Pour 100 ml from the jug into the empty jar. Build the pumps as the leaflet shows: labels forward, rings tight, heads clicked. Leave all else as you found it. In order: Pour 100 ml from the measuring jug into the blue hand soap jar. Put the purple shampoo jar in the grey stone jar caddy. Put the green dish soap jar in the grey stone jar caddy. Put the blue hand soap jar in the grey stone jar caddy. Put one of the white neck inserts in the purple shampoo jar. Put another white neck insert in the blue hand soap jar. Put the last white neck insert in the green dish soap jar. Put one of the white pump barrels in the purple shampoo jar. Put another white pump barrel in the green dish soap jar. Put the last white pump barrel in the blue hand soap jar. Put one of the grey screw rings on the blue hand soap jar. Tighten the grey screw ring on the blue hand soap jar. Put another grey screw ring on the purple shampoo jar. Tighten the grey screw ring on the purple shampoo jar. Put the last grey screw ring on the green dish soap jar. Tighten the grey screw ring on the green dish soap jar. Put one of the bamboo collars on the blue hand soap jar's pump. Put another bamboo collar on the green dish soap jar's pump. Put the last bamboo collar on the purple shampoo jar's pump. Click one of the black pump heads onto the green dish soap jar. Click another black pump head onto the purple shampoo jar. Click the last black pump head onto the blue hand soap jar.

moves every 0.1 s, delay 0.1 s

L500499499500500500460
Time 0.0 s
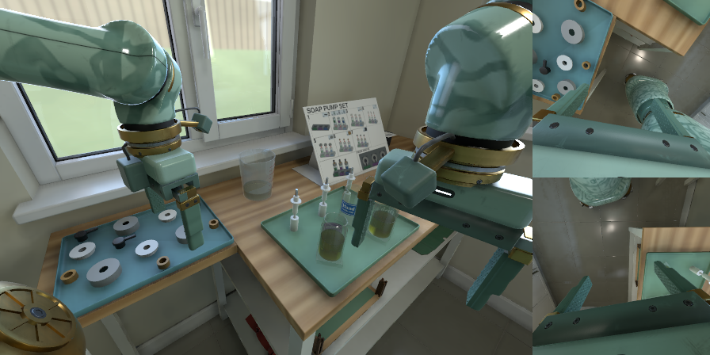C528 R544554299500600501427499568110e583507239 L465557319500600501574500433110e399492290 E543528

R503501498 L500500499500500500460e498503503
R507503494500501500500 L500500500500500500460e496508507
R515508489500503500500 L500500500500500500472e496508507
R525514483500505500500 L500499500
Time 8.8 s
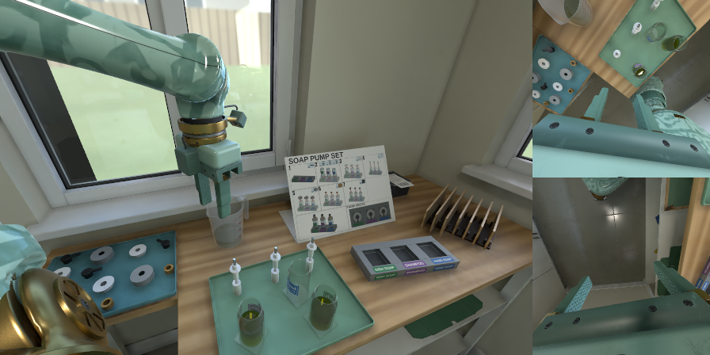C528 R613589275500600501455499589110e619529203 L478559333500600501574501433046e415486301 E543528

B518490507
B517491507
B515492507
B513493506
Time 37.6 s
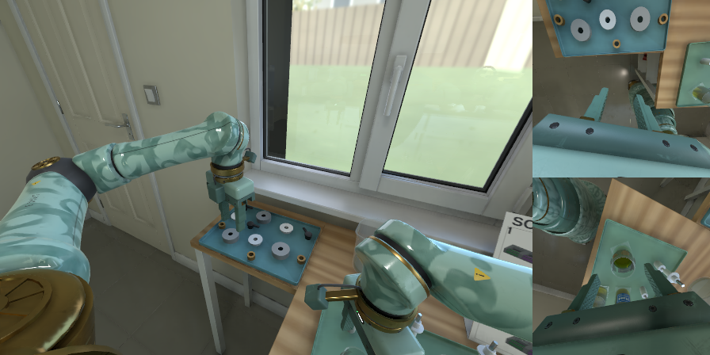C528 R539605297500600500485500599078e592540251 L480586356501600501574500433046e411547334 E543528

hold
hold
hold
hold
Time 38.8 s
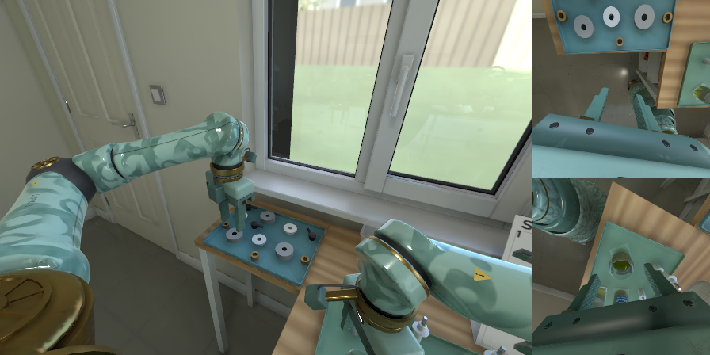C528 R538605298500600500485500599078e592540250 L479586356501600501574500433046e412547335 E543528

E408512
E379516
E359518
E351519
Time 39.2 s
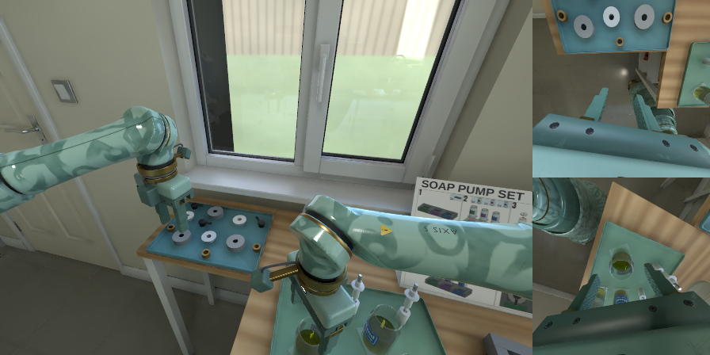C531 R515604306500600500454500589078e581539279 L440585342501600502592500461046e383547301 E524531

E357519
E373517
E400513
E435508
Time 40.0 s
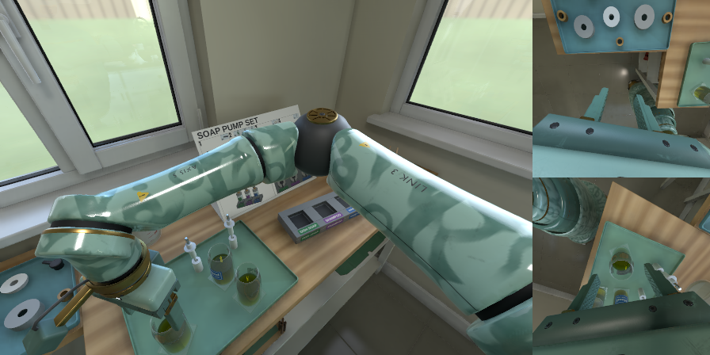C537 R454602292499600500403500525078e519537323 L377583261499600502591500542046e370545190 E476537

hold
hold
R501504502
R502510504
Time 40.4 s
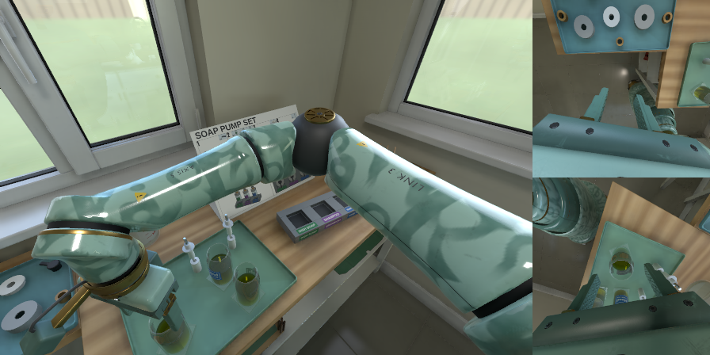C537 R454602292499600500403500525078e518537323 L377583260499600502591500542046e370545190 E476537

R503519505
R502526504
R501530502
R501528501501500500500
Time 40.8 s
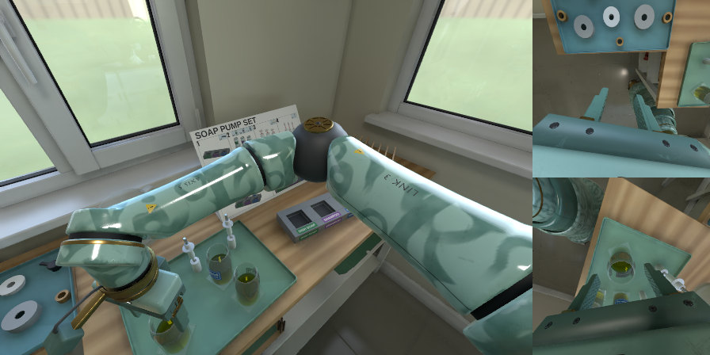C537 R455608294500600500403500525078e519542323 L377583260499600502591500542046e370545190 E476537

R501521500
R500513499
hold
R500501500
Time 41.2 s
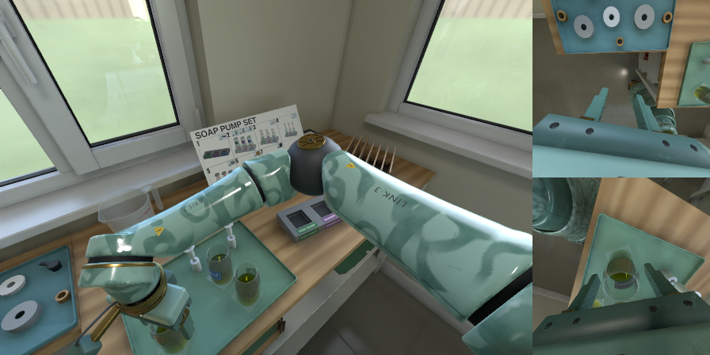C537 R455619294500600501403500525078e518547323 L377583260499600502591500542046e370545190 E476537

hold
hold
R501500499500500500460
R501500499500500500460
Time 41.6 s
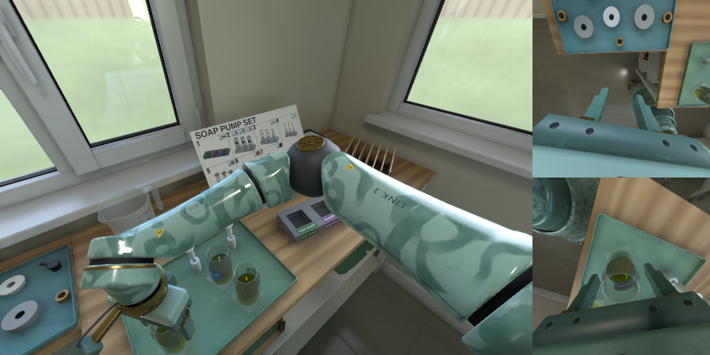C537 R455620294500600501403500525078e518547323 L377583260499600502591500542046e370545190 E476537

R500499500500500500460
R500499500500500500490
R500499500500500500490
R501499499500500500490
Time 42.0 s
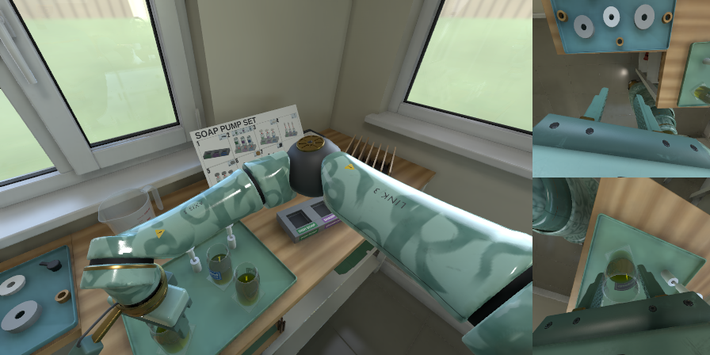C537 R455620294500600501403500525056e518547323 L377583260499600502591500542046e370545190 E476537

hold
hold
R500499500
hold
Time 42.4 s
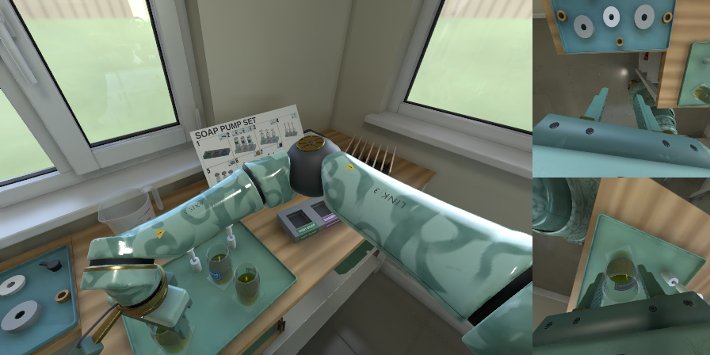C537 R455620294500600501403500525056e518547323 L377583260499600502591500542046e370545190 E476537

hold
R500493500
R501485500
R502471501500502500500
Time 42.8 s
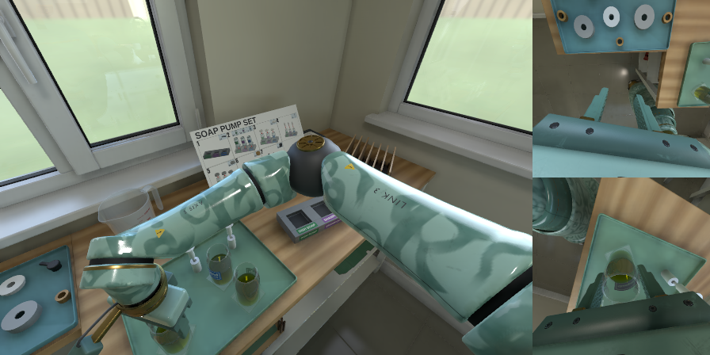C537 R455619294500600501403500525056e518547323 L377583260499600502591500542046e370545190 E476537

R504457503500506500500
R509447508500516500500
R515445514500525500500e523475509
R524451522500530500500e531480511
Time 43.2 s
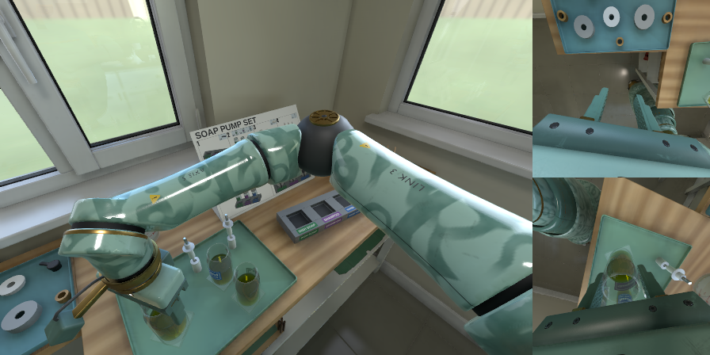C537 R456605295500600501405500532056e522537325 L377583260499600502591500542046e371545190 E476537

R531461530500531500500e539482512
R538473536500531500500
R543484540500531500500
R544495542500531500500
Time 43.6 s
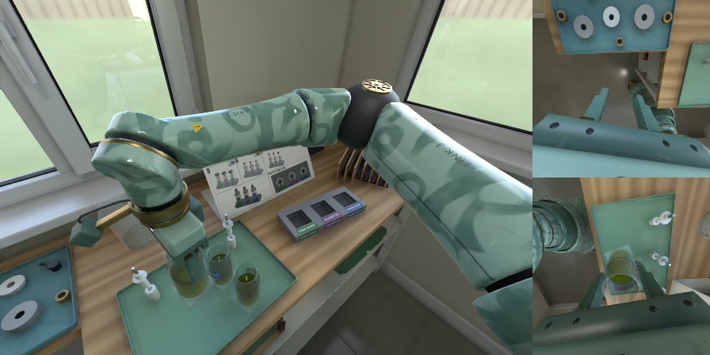C537 R469585308499600500431499573056e538530330 L377583260500600502591500542046e370545190 E476537

R545503544500531500500
R546508544500531499500
R546510543500531499500
R545510543501531499500
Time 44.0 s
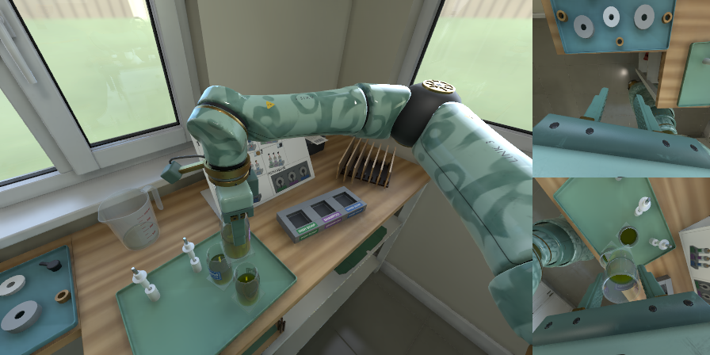C537 R488586326499600500470500596056e560531332 L377583260499600502591500542046e370545190 E476537

R545510543501532500500
R545510543500532500500
R545510543500531500500
R545509543500531499500
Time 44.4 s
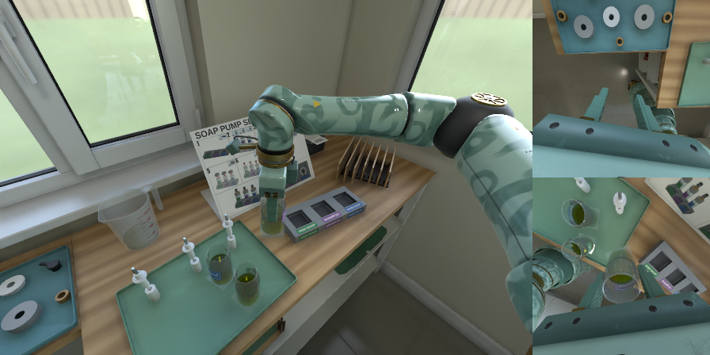C537 R507590345499600500517500599056e577535330 L377583260499600502591500542046e370545190 E476537

R545509542500531499500
R545510542501531500500
R545510543501531500500
R544511543500531500500
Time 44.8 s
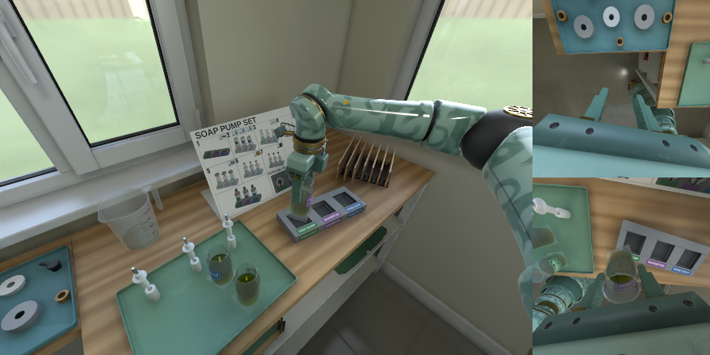C537 R526595363500600500559500581056e588539327 L377583260499600502591500542046e370545190 E476537

R543514541500531499500
R536521533501528499500
R526527524501523499500
R515524513501514499500
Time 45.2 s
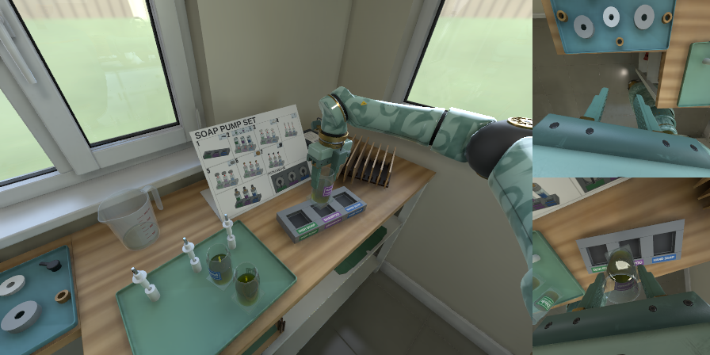C537 R543601380500600500588500548056e590542326 L377583260499600502591500542046e370545189 E476537

R506517505501506500500
R501508501
hold
hold
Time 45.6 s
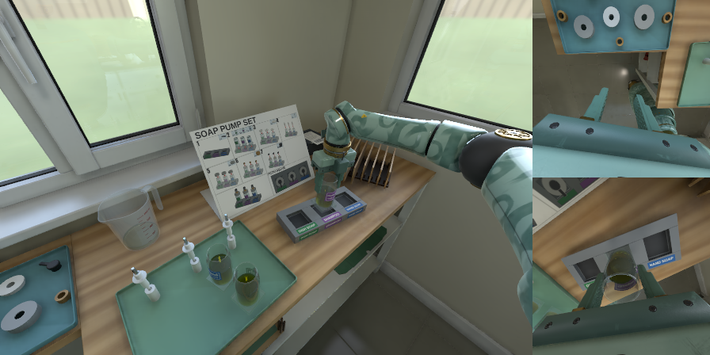C537 R548609384500600501593500535056e590546326 L377583260499600502591500542046e370545190 E476537

hold
hold
hold
hold
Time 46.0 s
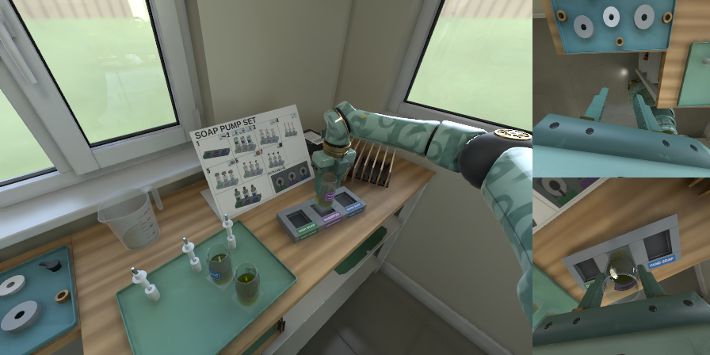C537 R547609384500600501593500536056e590546326 L377583260499600502591500542046e370545190 E476537

hold
hold
hold
hold
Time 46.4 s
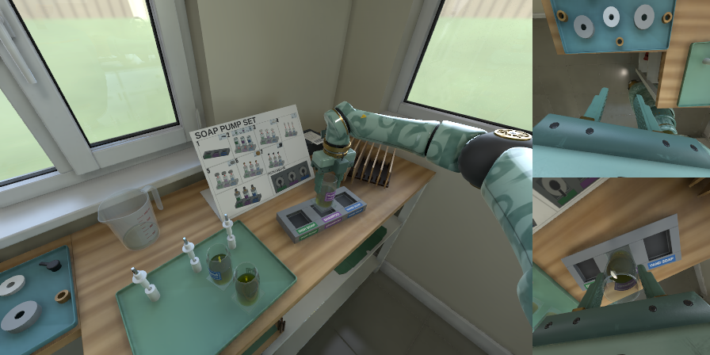C537 R547609384500600501593500536056e590546326 L377583260499600502591500542046e370545190 E476537

R500499499
R500501498
R500503497
R500504497
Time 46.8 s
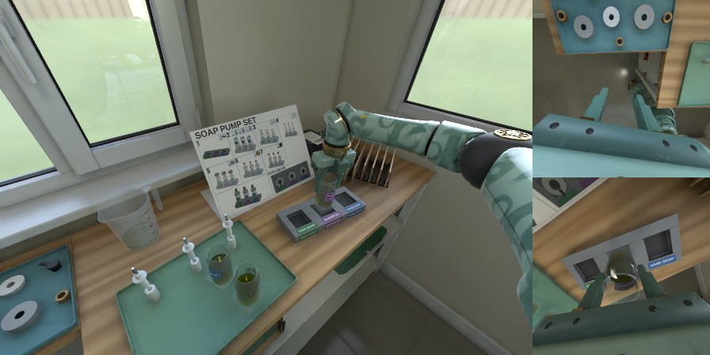C537 R547610384500600501593500536056e590547326 L377583260499600502591500542046e370545190 E476537

R500504498499500499500
R500503499
R500503500500500500500
R501504500
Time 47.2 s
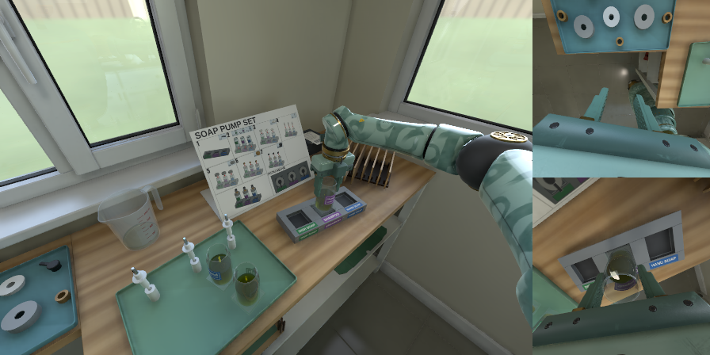C537 R547612383501600500593499536056e589547326 L377583260499600502591500542046e370545190 E476537

R501504499
R500504499
R500504499
R500502499
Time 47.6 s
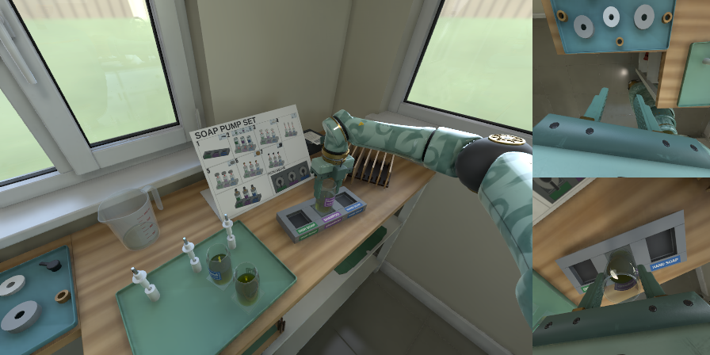C537 R547615383501600500593499536056e590549326 L377583260499600502591500542046e370545190 E476537

R500501500
hold
hold
hold
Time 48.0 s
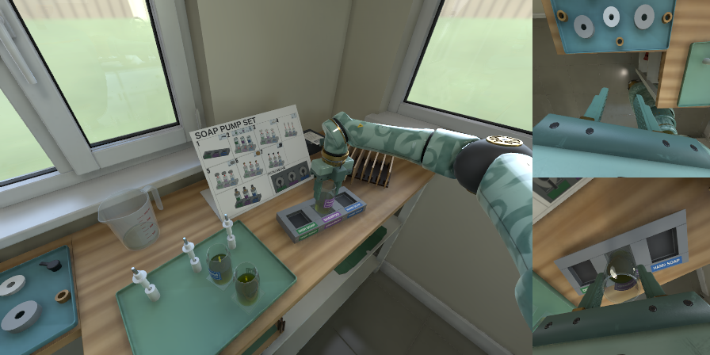C537 R547616383500600500593500536056e589549326 L377583260499600502591500542046e370545190 E476537

R500499500
hold
hold
hold
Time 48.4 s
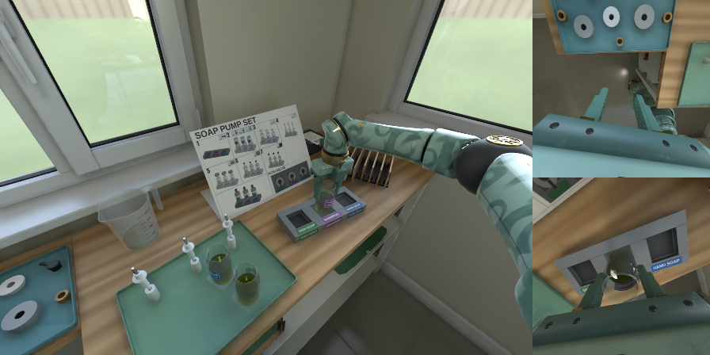C537 R547615383501600500593500536056e589549326 L377583260499600502591500542046e370545190 E476537

hold
hold
hold
hold
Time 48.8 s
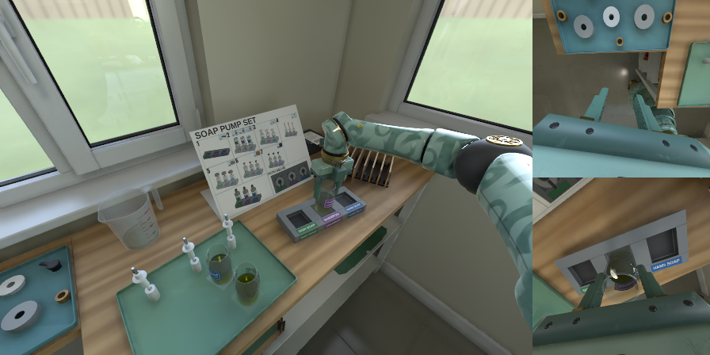C537 R547615383501600500593500536056e589549326 L377583260499600502591500542046e370545190 E476537

R500499499500500500522
hold
hold
R501500500
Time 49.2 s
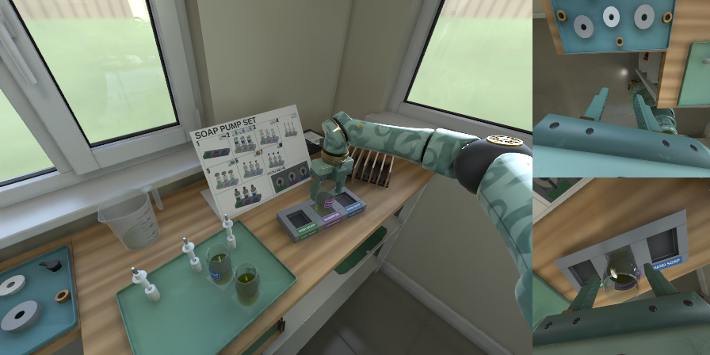C537 R547615383501600500593500536078e589549326 L377583260499600502591500542046e370545190 E476537

hold
hold
R500498499
R500493499
